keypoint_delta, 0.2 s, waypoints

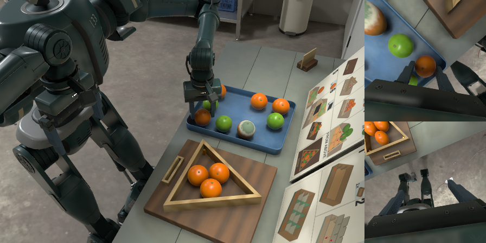R -243 503 512, 0 100 0, -51 0 -86, 110. L 31 733 803, 0 100 1, -100 0 -9, 52. Base. Camera 781, -3 69 72, 100 5 0

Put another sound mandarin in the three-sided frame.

L500484499505500501496500500
